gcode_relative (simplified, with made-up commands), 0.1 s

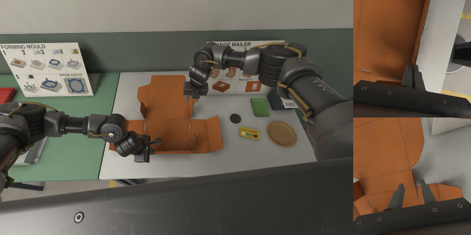R 597 -148 124, 12 6 -99, -11 -99 -7, 38. L 357 81 62, 12 -27 -95, -98 11 -16, 3. Base. Head -7 60. Camera 116 -8 790, 49 -6 -87, -12 -99 0

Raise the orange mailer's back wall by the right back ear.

T1 G91 G1 X0.0 Y-0.6 Z-10.0 A0.0 B0.0 C0.0 S34.3
T2 G91 G1 X0.0 Y0.0 Z0.0 A0.0 B0.0 C0.0 S4.4
